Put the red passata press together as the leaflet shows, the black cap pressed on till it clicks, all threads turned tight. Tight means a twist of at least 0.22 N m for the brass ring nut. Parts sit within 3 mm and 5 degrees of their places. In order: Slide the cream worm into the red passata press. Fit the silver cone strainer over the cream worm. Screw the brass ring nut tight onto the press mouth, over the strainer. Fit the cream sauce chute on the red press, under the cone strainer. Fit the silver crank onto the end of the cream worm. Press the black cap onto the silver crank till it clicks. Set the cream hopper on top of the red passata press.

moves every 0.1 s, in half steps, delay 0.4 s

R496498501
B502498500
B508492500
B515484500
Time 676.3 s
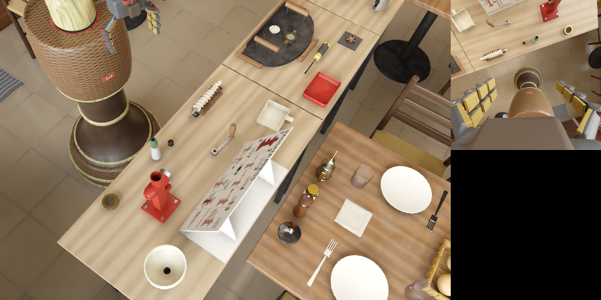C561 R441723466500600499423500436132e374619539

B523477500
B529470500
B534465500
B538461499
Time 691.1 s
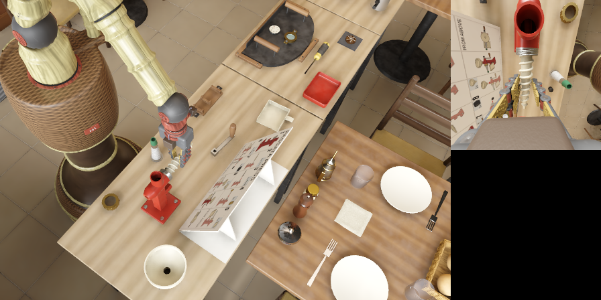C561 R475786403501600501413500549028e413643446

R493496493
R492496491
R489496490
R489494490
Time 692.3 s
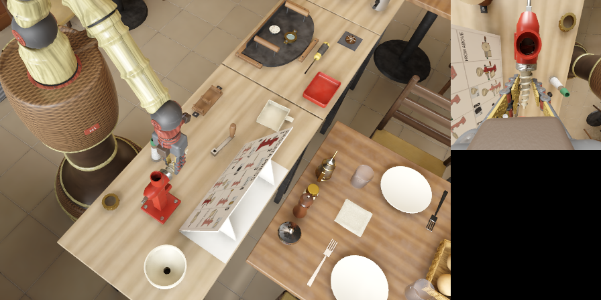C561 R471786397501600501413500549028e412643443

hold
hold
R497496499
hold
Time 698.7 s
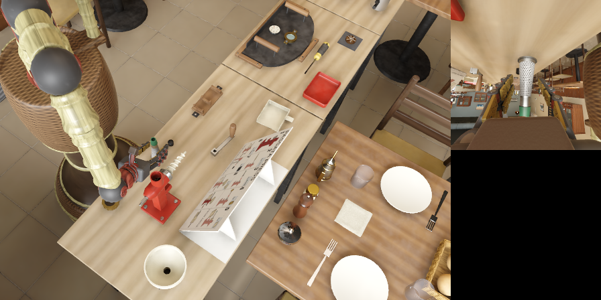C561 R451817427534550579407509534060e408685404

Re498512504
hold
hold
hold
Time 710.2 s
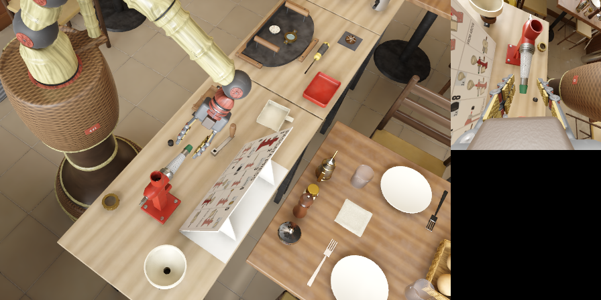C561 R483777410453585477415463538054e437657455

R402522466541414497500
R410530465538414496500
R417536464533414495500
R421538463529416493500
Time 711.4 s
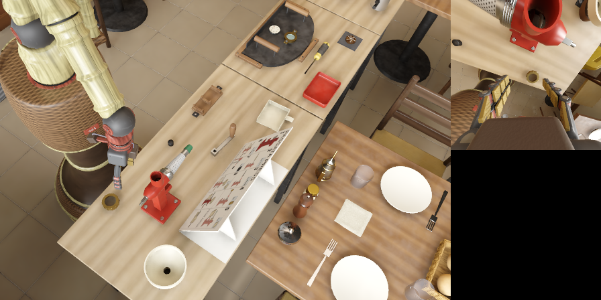C561 R430790388489599494493493400080e398638442

R472544487503466493500
R489530498499486498500
R499514503498496501500
R503506505
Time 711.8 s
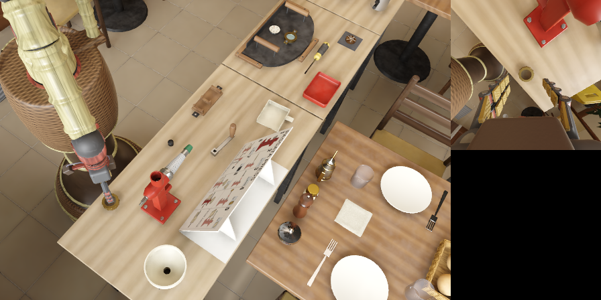C561 R417802381499600499540500408080e392642430

R501500502
hold
hold
R498506501
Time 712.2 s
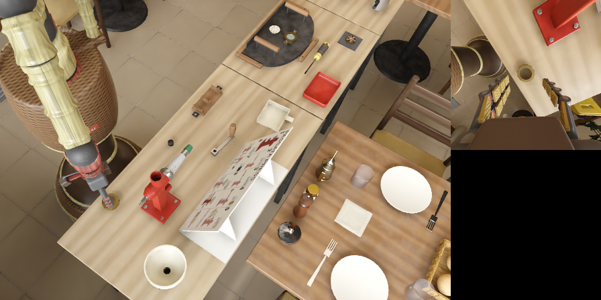C561 R415808380500600500550500413080e392647424

R499520503
R501540504
R502554503
R501554502
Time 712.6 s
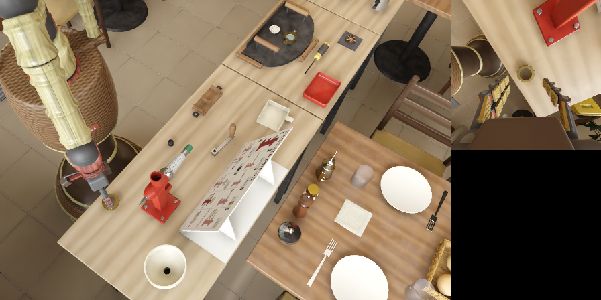C561 R415808379500600500550500413080e392647424

R499546503
R498532504
R498520501
R498508501
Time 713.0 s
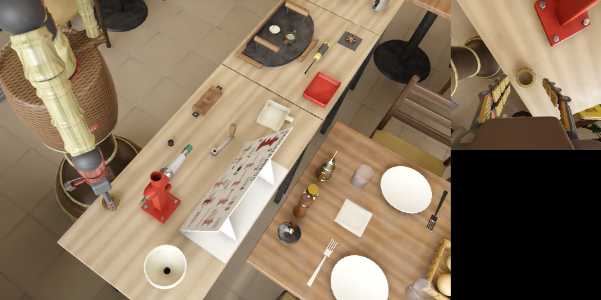C561 R416818380500600500550500413080e395653419

hold
hold
R498496501499500498464
hold
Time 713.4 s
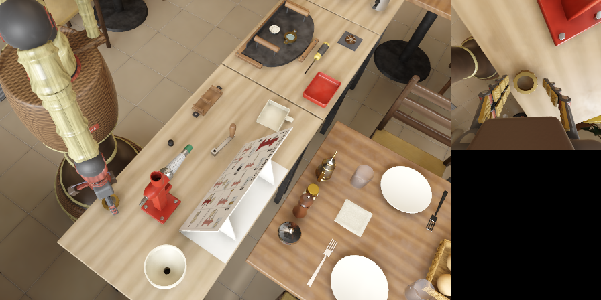C561 R416826380500600500550500413080e397659415

hold
hold
hold
hold
hold
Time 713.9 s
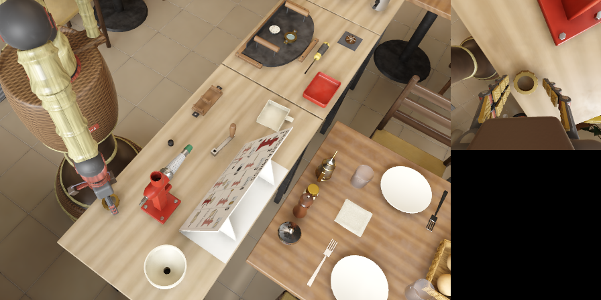C561 R416826380501600499550499413079e397659414

hold
hold
R499490503
R499480503
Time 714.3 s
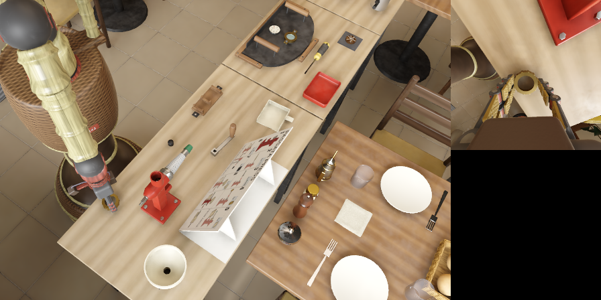C561 R416826380501600500549499413055e397659414

R498466501
R498458501
R498462501
R498476501
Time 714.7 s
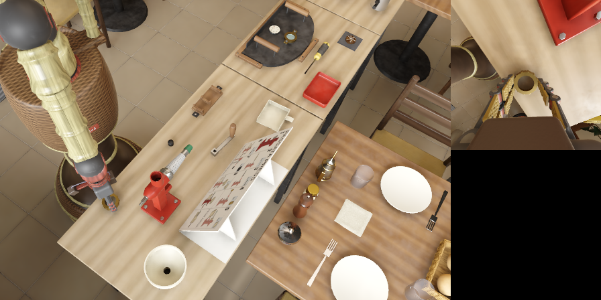C561 R416825380501600499549499413054e397659415

R500486500
hold
hold
hold
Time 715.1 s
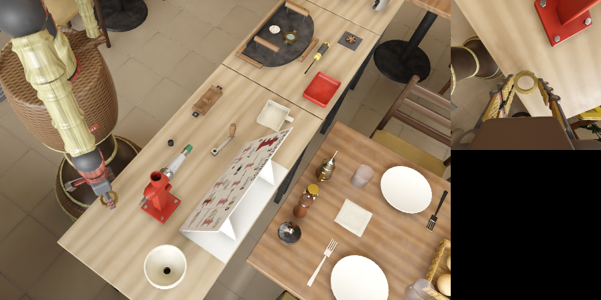C561 R416818380501600499549499413054e395653419

hold
hold
R499498503
hold
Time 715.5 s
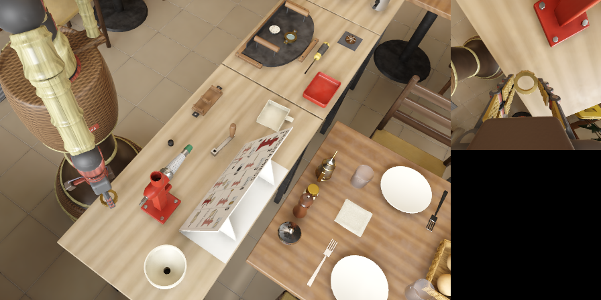C561 R416817380501600499549499413054e395653419

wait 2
R503488505498496501500
R509478511495492503500
R522474526489484509500
R533476540485474514500
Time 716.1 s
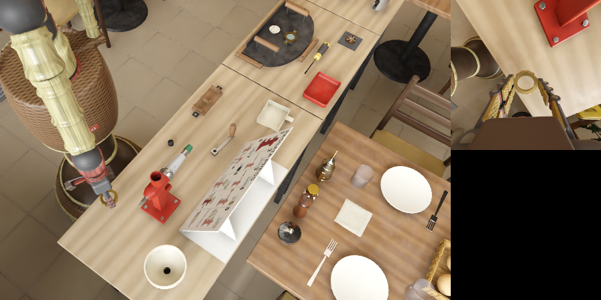C561 R416817380501600499549499413054e395653419

R544478550483466518500
R550478551482462519500
R555476555479456526500
R558474560478450531500
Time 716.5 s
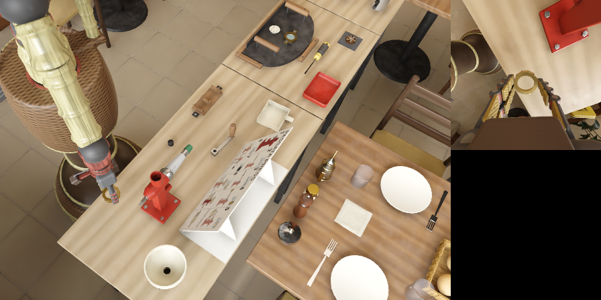C561 R419813384496600494557497418054e397650424

R562472562477446539500
R563474567479444545500
R566474564482444550500
R563474564483446554500
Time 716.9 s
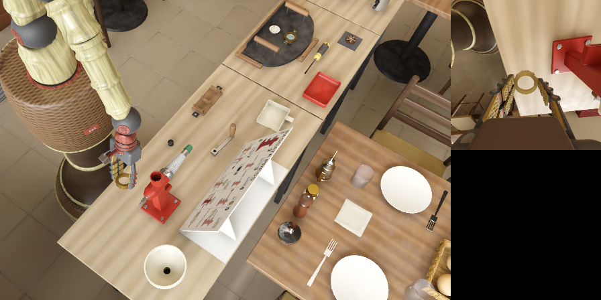C561 R431809395483595476580499440054e406649440

R562474562486450559500
R564476561488454563500
R567476559491458566500
R570474557493462569500
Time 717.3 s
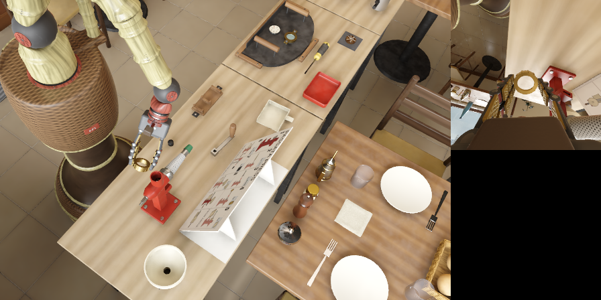C561 R446803410467581451594524476054e422653458

R573474553495468573500
R578476547496474574500
R588478536496478574500
R592478524496482574500
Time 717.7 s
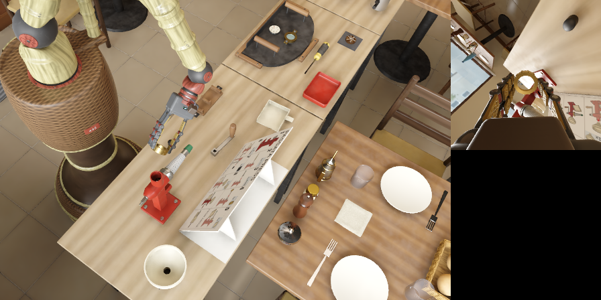C561 R462798423454555431575566502054e442665473

R582480504498490566500
R561484484499494553500
R524488460500496540500
R488490446501498531500
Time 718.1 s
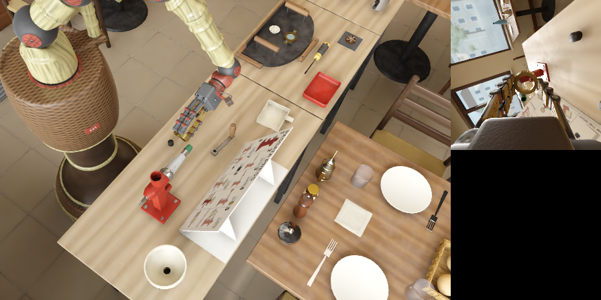C561 R481793433446525420528595510054e458685485

R463494433499500517500
R454498430
R450498430501500502500
R452496434
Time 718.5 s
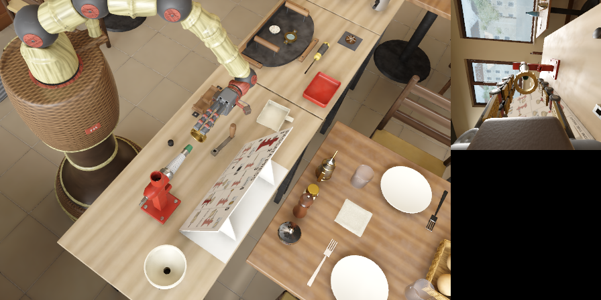C561 R492790429444503417491599509054e467703486

R452498434
R454498437
R466498451
R477498472
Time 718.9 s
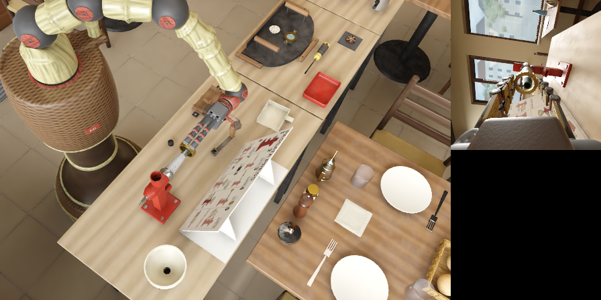C561 R483790414445500417486599509054e466701477

R486498485
R490496492
R494496494
R495496496
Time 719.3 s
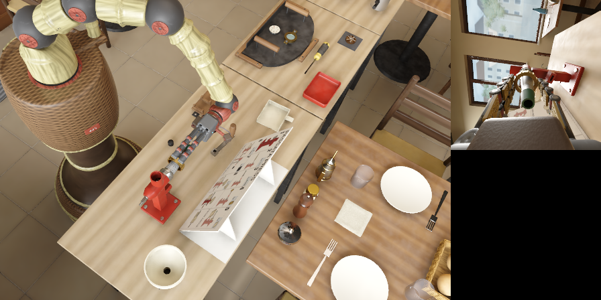C561 R475790402444500417486599510054e463698468

hold
hold
hold
hold
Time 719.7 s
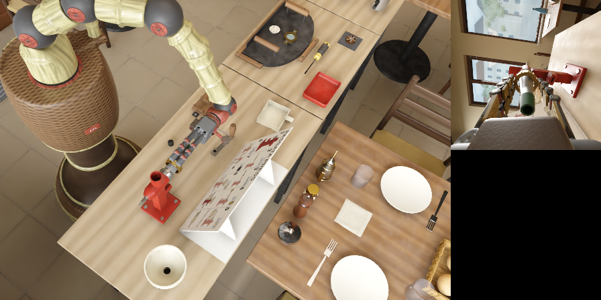C561 R474790400444500417486599510054e463697466

hold
R494494499
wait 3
R497496499
R495496496
R491494494
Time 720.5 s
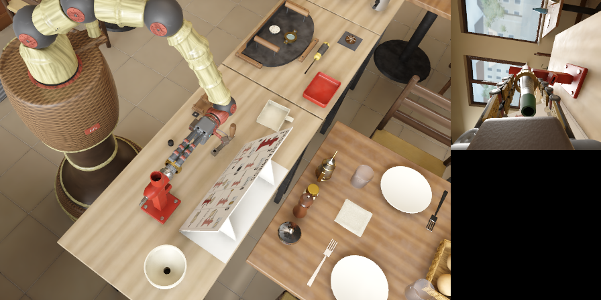C561 R474790400444500417486599510054e462697466

R490494492
R490496492
R492496491500502500500
R493496493
R493496493
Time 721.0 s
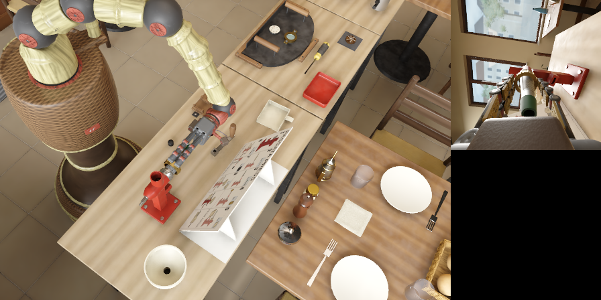C561 R473789399444500417486599510054e462697465

R490496492
R490496492
R491496494
R493496493
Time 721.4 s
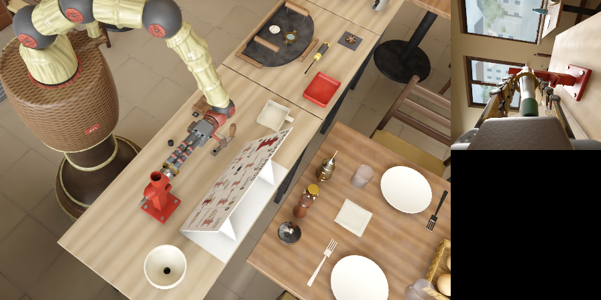C561 R472790397444500417486599510054e462697464

R492496491
R490496492
R497498502500500500500
R499496503
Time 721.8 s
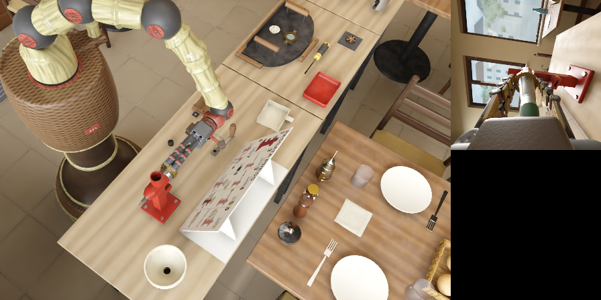C561 R471789396444500417486599510054e461696463

hold
hold
hold
hold
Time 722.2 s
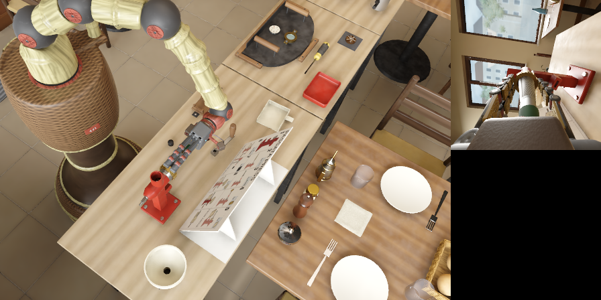C561 R470790395444501417486598510054e461696462

R498494501483500478500
R496492501467500453500
R496492498451498429500
R496492498440500412500
R497494499436500406500
R497492499435500404500
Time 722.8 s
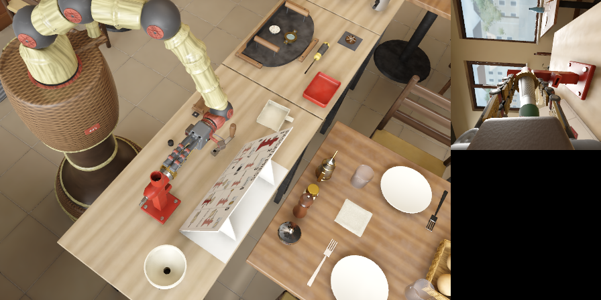C561 R470790395444500417498600502054e461696462

R497492499435500404500
R496492501434500402500
R496492501434500402500
R496494501435500404500
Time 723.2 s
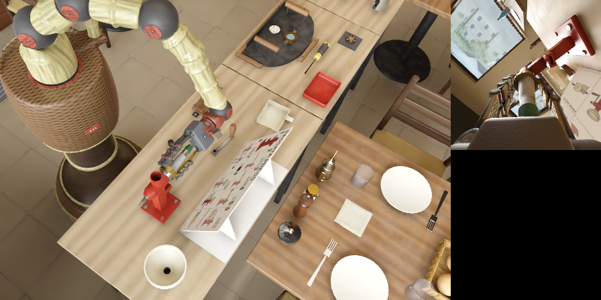C561 R470790395444501417557573462054e460696462

R496494501435500404500
R496494501434500402500
R496494501434500402500
R497494499435500404500
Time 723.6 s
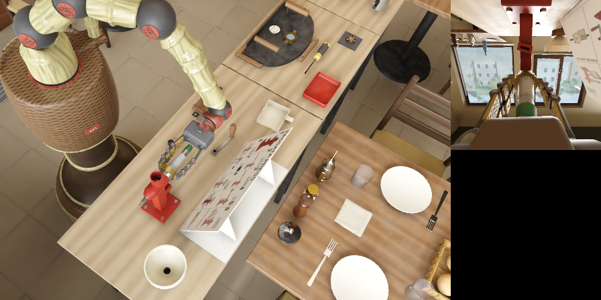C561 R470790395445501417583493445054e458697463

R497494499435500404500
R497494499434500402500
R497494499434500402500
R497494499435500404500
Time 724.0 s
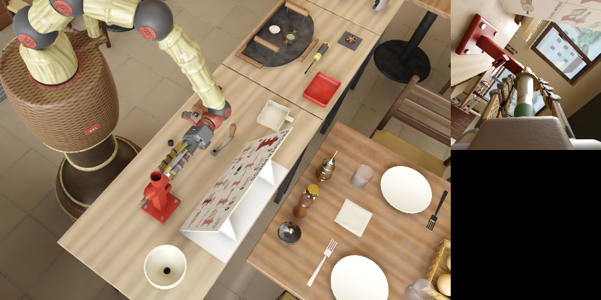C561 R470790395445500416549419468054e456698463

R497494499435498404500
R497494499435498404500
R497494499435500404500
R497494499436500406500
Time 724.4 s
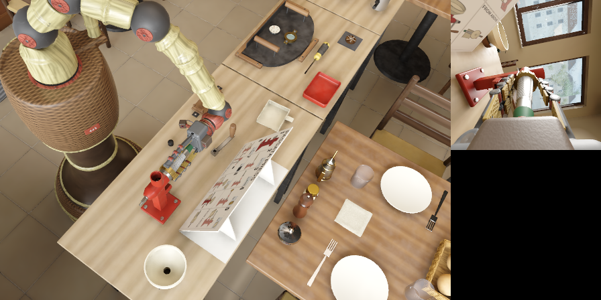C561 R470790395444500417479403514054e453700464

R497494499446498421500
R497494499460498442500
R497494499479498468500
R497494499492500488500
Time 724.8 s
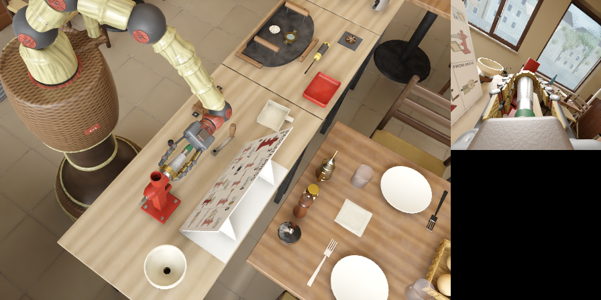C561 R470790394444499417425457551054e451703464

hold
hold
R497496499500500500500
hold
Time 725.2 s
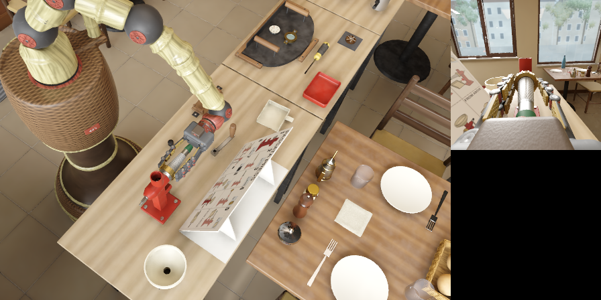C561 R470790394444500417417500556054e449704464

hold
hold
R497496499501500502513
hold
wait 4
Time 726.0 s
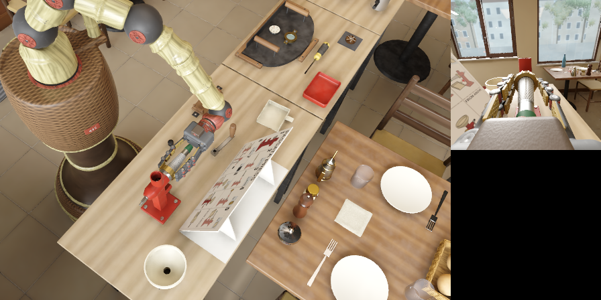C561 R470790394444500417417501556054e449704464

R494498502505500508500
R496496501519498528500
R498496501533498550500
R498496501547500572500
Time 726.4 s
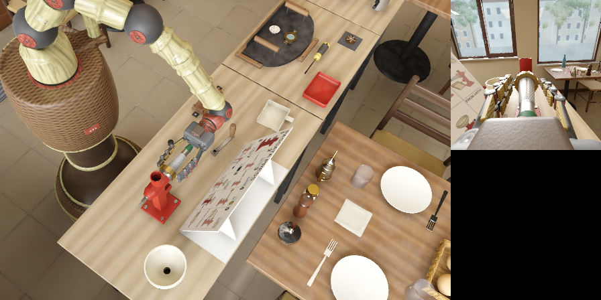C561 R470789394444500417417501556067e449704464

R496496501559502586500
R497496499561502589500
R497496499560500592500
R496496501560500592500
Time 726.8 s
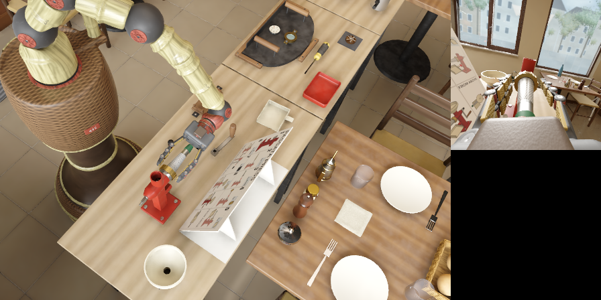C561 R470789394445500417421468553067e449703464

R498496501561500589500
R498498501562500591500
R497496499560500592500
R496496501560500592500
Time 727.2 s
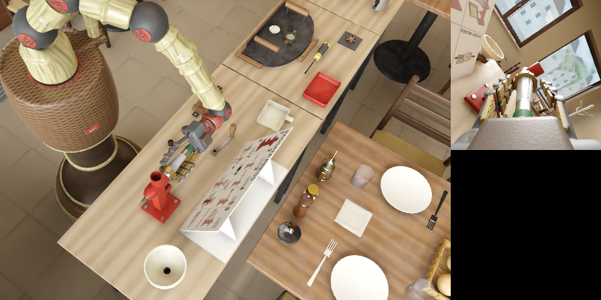C561 R470789394444500417466409523067e453701463

R496496501559500590500
R497496499559500590500
R497496499560502592500
R498496501560502592500
